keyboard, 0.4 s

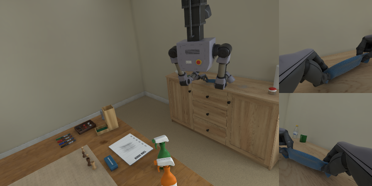R 859 850 2005, -21 76 61, 44 -48 75, 0, tips 14 40 125, 21 51 126, 5 51 125, -12 43 56, -28 40 51. L 726 850 2099, 65 76 -1, -58 48 -66, 0, tips 15 -37 124, 21 -49 125, 5 -45 124, -12 -43 56, -28 -40 51. Base. Camera 1737, -6 39 92, 99 16 0

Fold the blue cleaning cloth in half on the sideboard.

R> a10 f11 s15 L> a11 f11 s14
